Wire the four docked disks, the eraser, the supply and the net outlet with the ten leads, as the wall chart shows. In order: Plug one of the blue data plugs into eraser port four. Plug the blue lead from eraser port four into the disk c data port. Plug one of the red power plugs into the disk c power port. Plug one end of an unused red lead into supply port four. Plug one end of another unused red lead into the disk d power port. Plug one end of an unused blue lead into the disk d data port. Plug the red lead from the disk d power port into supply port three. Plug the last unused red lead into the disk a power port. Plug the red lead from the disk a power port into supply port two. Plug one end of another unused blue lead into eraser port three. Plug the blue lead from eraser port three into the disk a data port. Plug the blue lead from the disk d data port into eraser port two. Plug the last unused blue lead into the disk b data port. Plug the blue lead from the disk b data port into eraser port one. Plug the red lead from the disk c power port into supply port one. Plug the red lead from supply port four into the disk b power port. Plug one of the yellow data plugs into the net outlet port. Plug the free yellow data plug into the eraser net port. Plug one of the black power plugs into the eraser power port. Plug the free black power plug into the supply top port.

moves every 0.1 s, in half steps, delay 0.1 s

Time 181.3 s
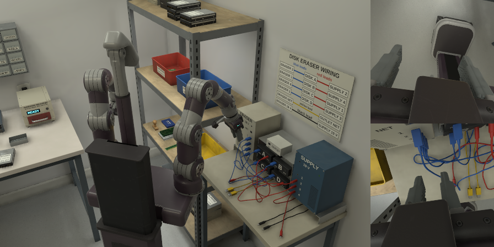C531 R557737599528595515545500411028e511643545 L412728622500600499595500470094e409638563

R454568427497506507500
R468578431497506507500e505506501
R477584434496506505500e518512515
R482590439498506504500e527520526
R486592445e524540521 Le501502497
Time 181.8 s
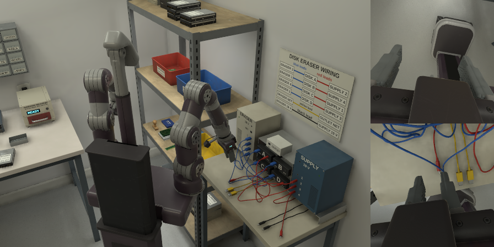C531 R548754583525596512541500409028e509644541 L412728622500600500595500470094e409637563

R491594466499502503500
R495596484
R497582495
R499562498e504558507 Le500498500
R500532500e503530505
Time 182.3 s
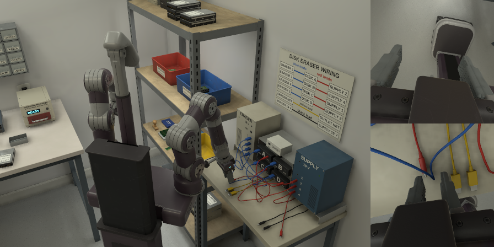C531 R546780575523597510539500408028e514659546 L412728622500600499595500470094e409638563

R500508500e501510502
Re499500498
hold
hold
hold
R503498501
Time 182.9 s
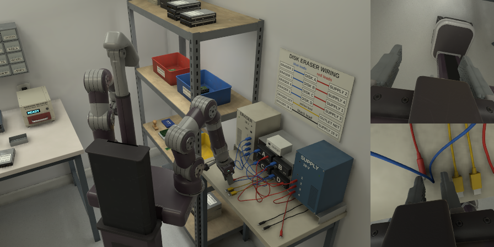C531 R546782575523597510539500408028e515663547 L412728622500600500595500470094e409638563

hold
hold
hold
R500498500500500500472
hold
